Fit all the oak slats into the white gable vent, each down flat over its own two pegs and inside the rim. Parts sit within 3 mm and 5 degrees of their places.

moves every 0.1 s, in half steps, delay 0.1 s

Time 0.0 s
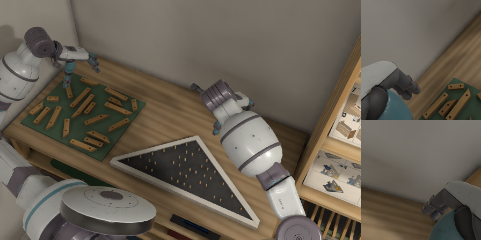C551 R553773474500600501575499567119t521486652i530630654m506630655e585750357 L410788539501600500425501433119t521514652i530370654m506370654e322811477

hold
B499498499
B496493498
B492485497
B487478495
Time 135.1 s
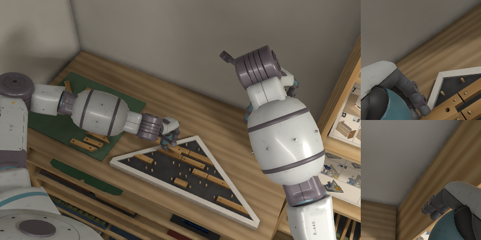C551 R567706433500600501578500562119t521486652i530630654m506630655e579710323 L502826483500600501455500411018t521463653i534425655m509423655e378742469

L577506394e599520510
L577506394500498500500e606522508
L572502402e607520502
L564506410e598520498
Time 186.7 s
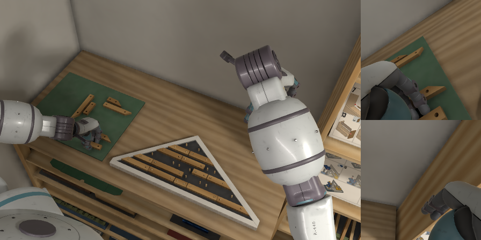C551 R567705433500600501578499562119t521486652i530630654m506630655e578710323 L421840495500600500462500407020t521463653i534422654m509422654e317728433

Li500502500m500502500
L500500500
L500494500
L500488500
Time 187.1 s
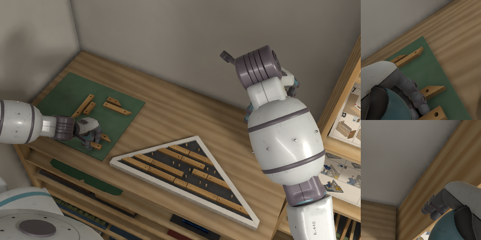C551 R567705433500600501578499562119t521486652i530630654m506630655e578710323 L421839495500600500462500407019t521462653i534423655m509423655e317728433

L500478500
L502470499
L514460494
L530456488499500502500e500508500
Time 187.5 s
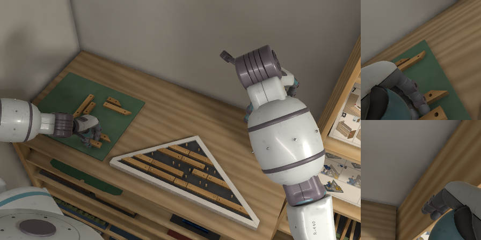C551 R567705433500600501578499562119t521486652i530630654m506630655e578710323 L422833495500600500463500407019t521462653i534423655m509423655e315727431

L558462478e516514519
L581474470500502500500
L601482463
L611490458500502500500
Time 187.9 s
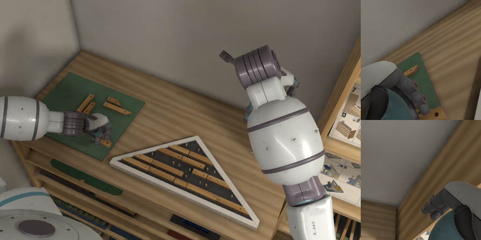C551 R567705433500600501578499562119t521486652i530630654m506630655e578710323 L437827489500600500462500408019t521462653i534423655m509423655e322730438

L618492454
L618494456500502500500
L616496455500504500500
L615498453
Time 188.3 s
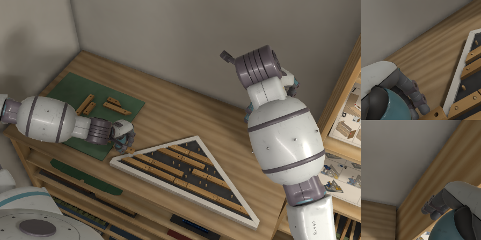C551 R567705433500600501578499562119t521486652i530630654m506630655e578710323 L459825480500600500461500408019t521462653i534423655m509423655e335734450

L616500453500502500500
L618500456500502500500e622522556
L616504455500502500500e623518550
L616502455e628522541
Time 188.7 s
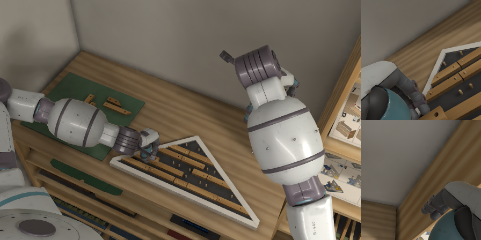C551 R567705433500600501578499562119t521486652i530630654m506630655e578710323 L487825470500600500459500409019t521462653i534423655m509423655e365741465

L615506453500502500500e628524533
L614506454501504498500e626522524
L603506458e616520515
L591506465e601518509
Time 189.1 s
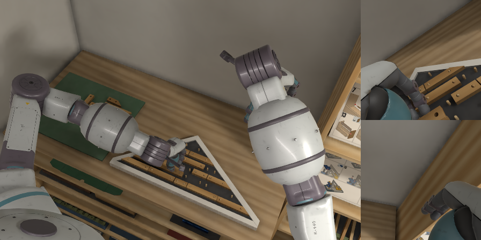C551 R567705433500600501578499562119t521486652i530630654m506630655e578711323 L511827460500600500457500410019t521462653i534423655m509423655e392746471

L572502472500502500500
L554502477
L535500487
L521500493
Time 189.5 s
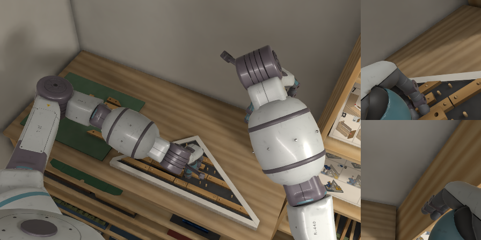C551 R567705433500600501578499562119t521486652i530630654m506630655e578710323 L523827455499600499457499410019t521462653i534423655m509423655e404748472

L507500496501500498500
L502500499
hold
hold
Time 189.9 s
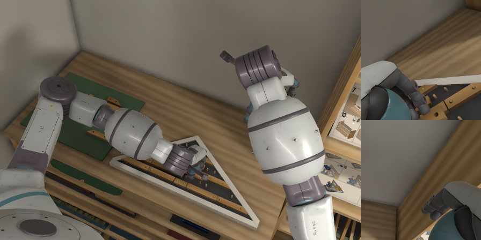C551 R567705433500600501578499562119t521486652i530630654m506630655e578710323 L525827455500600500457500410019t521462653i534423655m509423655e407748472

L501500498
hold
L500500500
hold
L500502500
L499510496497500503500
L500518494496502507500
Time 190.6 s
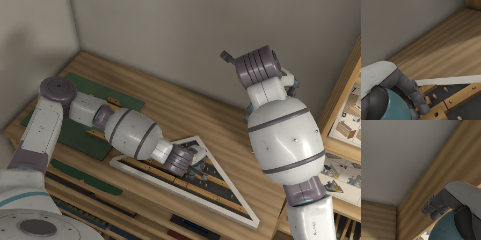C551 R567705433500600501578499562119t521486652i530630654m506630655e578710323 L525827455500600499457500410019t521462653i534423655m509423655e407749472

L499522496
L501522498
L500518500e502502499
L500514500e502498501
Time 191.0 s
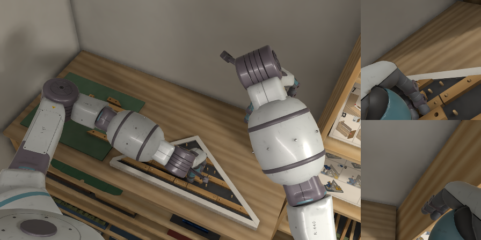C551 R567705433500600501578499562119t521486652i530630654m506630655e578710323 L525832454497600498456497410019t521462653i534423655m509423655e409750471

L499510502
L498512499
hold
L500504500
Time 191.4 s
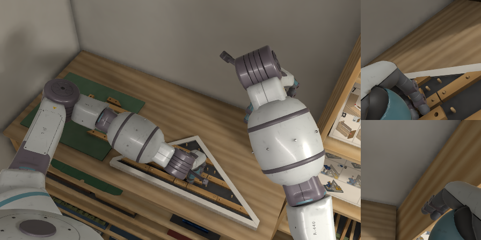C551 R567705433500600501578499562119t521486652i530630654m506630655e578711323 L525834454497600498456497410019t521462653i534423655m509423655e409750471

hold
hold
hold
Lt501499500
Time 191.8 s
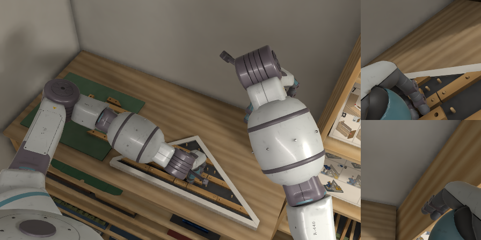C551 R567705433500600501578499562119t521486652i530630654m506630655e578710323 L525834454497600498456497410019t521462653i534423655m509423655e409750471

L499502502i500501500m500501500
L500500500500500500500t500501500i500499500m500499500
L500498500
L500490500t500501500i500499500m500499500
L500482500t500501500i500499500m500499500
L500478500i500498500m500498500
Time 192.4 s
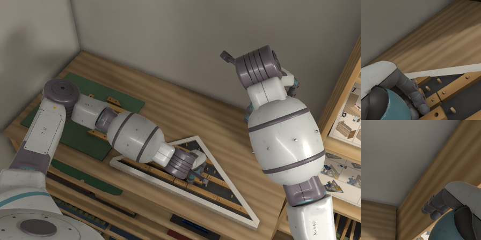C551 R567705433500600501578499562119t521486652i530630654m506630655e578710323 L525833454497600497456497410021t521464653i534422655m509421655e409750472

L498478501i500498500m500498500
L485478508
L471480517
L444484530e435480501
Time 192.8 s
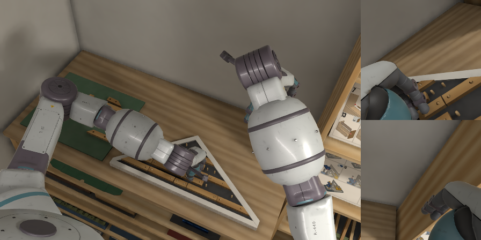C551 R567705433500600501578499562119t521486652i530630654m506630655e578710323 L523828455497600498456497410024t521464653i534420655m509419655e404748472

L421488545e407478497
L400492556e382478491
L388494561501500498500e372478482
L384496562e366478474
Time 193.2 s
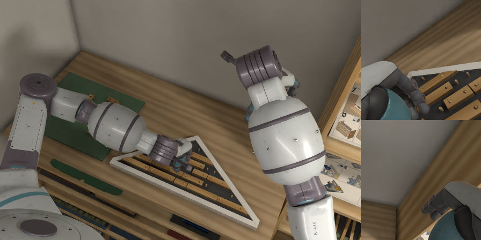C551 R567705433500600501578499563119t521486652i530630654m506630655e578710323 L508826463497600498456497410024t521464653i534420655m509419655e388744471

L383498563e366476466
L385498564
L385498564
L386500562501498498500
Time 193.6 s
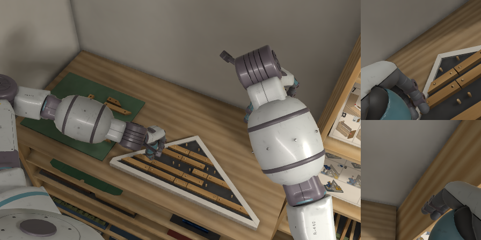C551 R567705433500600501578499562119t521486652i530630654m506630655e578710323 L483825476498600498456498410024t521464653i534420655m509419655e360739463

L383504563
L385508564
L385512564
L385518564
